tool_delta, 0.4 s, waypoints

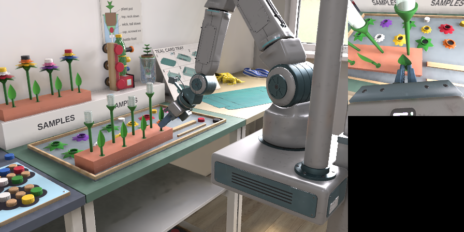R -46 412 1225, -62 71 33, 47 0 88, 7. Base. Camera 1267, 0 30 95, 100 1 0

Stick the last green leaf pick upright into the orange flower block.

R494500506500500500499
